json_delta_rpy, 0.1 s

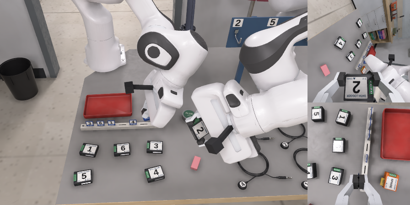R 436 -146 89, 14 -51 -85, -98 -21 -3, 1. L 579 -3 177, -10 -81 -58, -41 -50 76, 50. Camera 1012 -84 690, -72 -4 -69, -6 100 0

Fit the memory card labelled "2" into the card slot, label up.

{"right": {"position": {"x": 7.1, "y": 2.7, "z": 4.6}, "rotation": {"roll": 3.7, "pitch": 0.1, "yaw": 1.7}, "grip": 0.00}, "left": {"position": {"x": 0.0, "y": -0.1, "z": 0.0}, "grip": 0.49}}
